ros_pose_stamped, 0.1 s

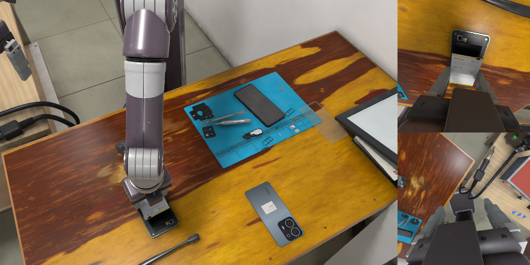R 429 -91 975, 0 0 -100, 0 -100 0, 94. L 535 281 762, -12 -13 -98, 73 -68 0, 62. Camera 837 499 1511, -56 -17 -81, -30 95 1
right_pose: {position: {x: 0.4289, y: -0.0912, z: 0.9747}, orientation: {x: 1.000, y: 0.000, z: -0.001, w: 0.001}}
right_gripper: {position: 0.0940}
left_pose: {position: {x: 0.5354, y: 0.2813, z: 0.7617}, orientation: {x: 0.914, y: 0.396, z: -0.082, w: 0.034}}
left_gripper: {position: 0.0619}

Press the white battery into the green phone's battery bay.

right_pose: {position: {x: 0.4290, y: -0.0913, z: 0.9746}, orientation: {x: 1.000, y: 0.000, z: 0.000, w: 0.000}}
left_pose: {position: {x: 0.5355, y: 0.2808, z: 0.7620}, orientation: {x: 0.914, y: 0.396, z: -0.081, w: 0.035}}
left_gripper: {position: 0.0519}
